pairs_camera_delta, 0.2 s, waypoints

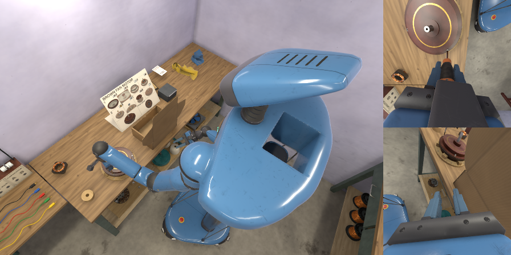R -101 113 1427, -87 40 27, -44 -89 -10, 30. L -477 222 1215, -14 53 83, 65 69 -33, 30. Base. Camera 1380, 11 -55 -83

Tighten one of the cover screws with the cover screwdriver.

R: position x=-1 y=+0 z=+0 rotation rx=+0.0 ry=+0.1 rz=-0.1 | L: position x=-1 y=+4 z=+5 rotation rx=-1.5 ry=+3.6 rz=+5.7 grip=-30 | base forward=+0 left=+0 turn_left=+0.0
